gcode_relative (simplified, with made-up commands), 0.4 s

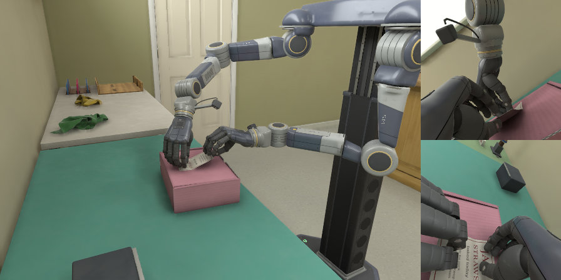R 596 -83 95, 0 0 -100, 63 78 0, 16, tips 15 31 125, 21 63 125, 4 62 125, -12 63 122, -28 65 110. L 515 -73 116, 77 -13 -62, -61 10 -79, 9, tips 16 -34 124, 21 -57 124, 4 -59 124, -12 -57 121, -28 -58 110. Base. Camera 891 715 485, -41 -84 -35, -90 44 0

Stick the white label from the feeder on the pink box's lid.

T1 G91 G1 X-0.1 Y0.2 Z0.1 A0.0 B0.0 C0.0 S16.5
T1 M100 (thumb) -0.7 -0.3 -1.2
T1 M100 (index) 1.1 0.3 -0.2
T2 G91 G1 X-32.4 Y6.0 Z3.2 A0.0 B0.0 C0.0 S19.6
T2 M100 (thumb) -0.9 3.3 0.4
T2 M100 (index) 0.1 -0.4 1.0
T2 M100 (middle) 0.0 -0.6 1.0
T2 M100 (ring) 0.0 -0.4 1.0
T2 M100 (little) 0.0 -1.2 0.0
